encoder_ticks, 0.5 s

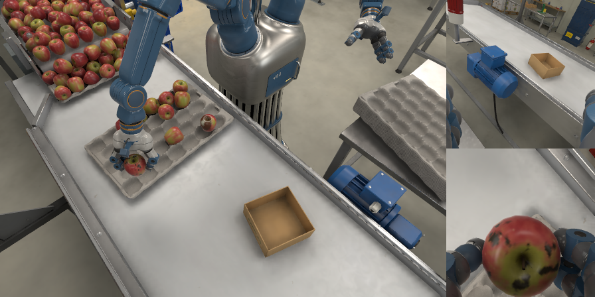R joints 57 27 -18 90 18 25 49, 234 -720 180, 21 -31 -93, -72 -69 7, 53, tips 0 -40 116, 16 37 118, -15 34 118. L joints 10 22 -7 140 -76 -55 117, 431 85 291, 57 -78 -26, -71 -63 33, 115, tips 0 72 116, 15 -71 117, -15 -71 117. Torso joints 268. Camera 742 -805 903, -43 36 -83, 65 76 -1
2701,2351,1845,3073,2254,2334,2608,53,0,-40,116,16,37,118,-15,34,118,2162,2299,1972,3641,1187,1419,3385,115,0,72,116,15,-71,117,-15,-71,117,268

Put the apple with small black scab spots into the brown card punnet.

2514,2369,1796,3090,2189,2322,2715,38,0,-33,115,15,30,116,-15,28,116,2162,2299,1972,3640,1186,1419,3385,115,0,72,116,15,-71,117,-15,-71,117,268
